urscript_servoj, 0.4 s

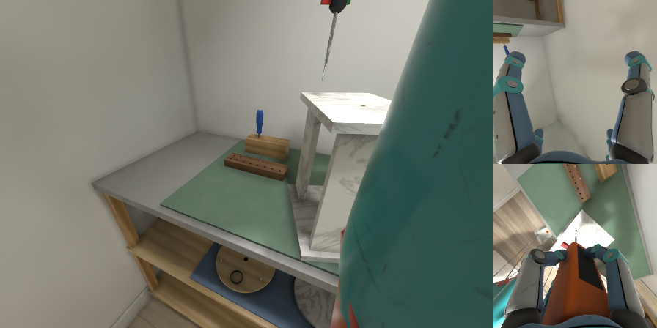R joints 44 136 -35 107 -49 95 -23, 245 -529 531, 1 0 -100, -91 -42 -1, 35, tips 0 -23 122, 26 0 122, 0 26 123, -22 0 122. L joints 8 83 -56 108 52 42 -41, 400 352 233, 74 -67 -2, 49 57 -66, 126, tips 0 86 115, 86 0 115, 0 -86 115, -86 0 115. Torso joints 621. Base. Head -55 30. Camera 128 -74 401, 50 -71 -50, -82 -58 0
servoj([0.7716, 2.3783, -0.6061, 1.8732, -0.8564, 1.6552, -0.4070]) # right
rq_move(183) # right
set_thumb([0.000, -0.023, 0.122]) # right
set_index([0.026, 0.000, 0.122]) # right
set_middle([0.000, 0.026, 0.123]) # right
set_ring([-0.022, 0.000, 0.122]) # right
servoj([0.1325, 1.4520, -0.9777, 1.8795, 0.9017, 0.7338, -0.7107]) # left
rq_move(0) # left
set_thumb([0.000, 0.086, 0.115]) # left
set_index([0.086, 0.000, 0.115]) # left
set_middle([0.000, -0.086, 0.115]) # left
set_ring([-0.086, 0.000, 0.115]) # left
set_torso([0.621])
set_base([0.000, 0.000, 0.0000])
set_head([-0.9565, 0.5222])

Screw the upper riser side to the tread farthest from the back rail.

servoj([0.7871, 2.3866, -0.6760, 1.9267, -0.8738, 1.5860, -0.4100]) # right
rq_move(213) # right
set_thumb([0.000, 0.014, 0.093]) # right
set_index([-0.022, 0.000, 0.077]) # right
set_middle([0.000, -0.022, 0.076]) # right
set_ring([0.023, 0.000, 0.076]) # right
servoj([0.1325, 1.4518, -0.9780, 1.8786, 0.9012, 0.7348, -0.7100]) # left
set_index([0.085, 0.000, 0.115]) # left
